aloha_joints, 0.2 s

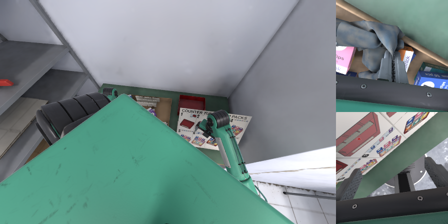R joints 24 5 -52 106 24 -115 60, 424 24 1010, 0 0 -100, 0 -100 0, 110. L joints -23 24 43 92 32 -89 106, 238 664 880, 0 2 -100, 61 79 2, 3. Torso joints 882. Base. Camera 106 47 1657, 40 33 -85, 64 -77 0
[-0.397, 0.425, 0.742, 1.611, 0.555, -1.559, 1.847, 0.03, 0.414, 0.090, -0.915, 1.845, 0.418, -2.005, 1.043, 1.00, 0.882, 0.000, 0.000, 0.000]

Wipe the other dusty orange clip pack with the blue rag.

[-0.427, 0.392, 0.747, 1.650, 0.551, -1.561, 1.852, 0.00, 0.415, 0.089, -0.915, 1.843, 0.418, -2.005, 1.043, 1.00, 0.881, 0.000, 0.000, 0.000]
